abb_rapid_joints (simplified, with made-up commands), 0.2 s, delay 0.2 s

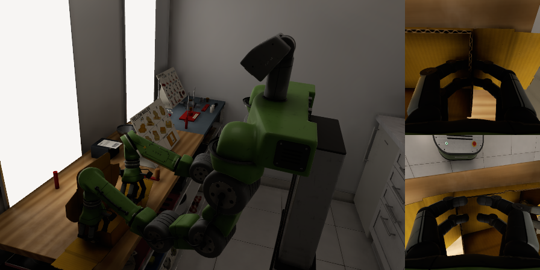R joints -6 4 63 41 131 155 38, 517 -82 69, -18 25 -95, 6 97 25, 14, tips 18 -15 131, 18 15 131, -18 15 131, -18 -15 131. L joints -10 12 40 58 126 140 46, 566 110 27, 2 0 -100, 1 100 0, 0, tips 18 4 137, 18 -12 134, -18 -7 134, -18 7 134. Torso joints 682. Base. Camera -18 826 848, 26 -88 -40, -94 -32 8
T_ROB_R: MoveAbsJ [-6.1,4.4,62.9,40.5,131.2,155.3,38.1], v10, fine, tool0;
T_ROB_R: g_MoveTo 13.8;
T_ROB_R: Set_thumb [18.2,-14.8,130.7];
T_ROB_R: Set_index [18.4,15.0,130.8];
T_ROB_R: Set_middle [-18.4,15.0,130.9];
T_ROB_R: Set_ring [-18.4,-14.7,130.7];
T_ROB_L: MoveAbsJ [-10.3,12.2,39.8,57.8,126.2,139.6,46.0], v10, fine, tool0;
T_ROB_L: g_MoveTo 0.2;
T_ROB_L: Set_thumb [18.0,3.9,137.0];
T_ROB_L: Set_index [18.4,-12.3,134.5];
T_ROB_L: Set_middle [-18.4,-6.6,133.5];
T_ROB_L: Set_ring [-18.4,6.9,133.9];
Set_torso [682.4];
Set_base [0.0,0.0,0.0];

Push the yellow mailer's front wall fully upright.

T_ROB_R: MoveAbsJ [-6.0,4.8,62.2,40.5,131.6,155.1,38.2], v20, fine, tool0;
T_ROB_R: g_MoveTo 14.0;
T_ROB_R: Set_thumb [18.2,-15.6,131.1];
T_ROB_R: Set_index [18.4,15.2,131.0];
T_ROB_R: Set_middle [-18.4,15.3,131.1];
T_ROB_R: Set_ring [-18.4,-17.8,132.6];
T_ROB_L: MoveAbsJ [-10.3,12.8,38.8,57.1,126.6,139.1,46.3], v20, fine, tool0;
T_ROB_L: g_MoveTo 0.5;
T_ROB_L: Set_thumb [18.7,-10.9,130.3];
T_ROB_L: Set_index [18.4,-3.3,132.6];
T_ROB_L: Set_middle [-18.4,2.7,130.1];
T_ROB_L: Set_ring [-18.4,-3.4,130.2];
Set_base [0.0,-0.1,0.0];
